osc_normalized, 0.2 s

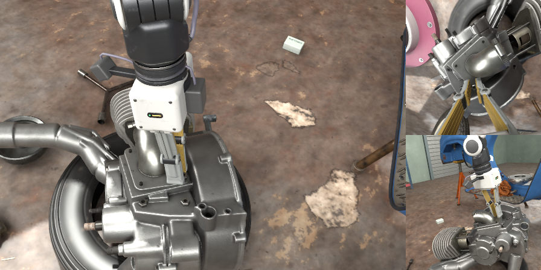R 364 -307 336, -17 -16 -97, 97 -22 -13, 13. Camera 24 -275 871, 60 -11 -79, -4 -99 10

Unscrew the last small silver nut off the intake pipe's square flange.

[-0.013, -0.004, 0.004, 0.095, 0.035, 0.362, 0.90]
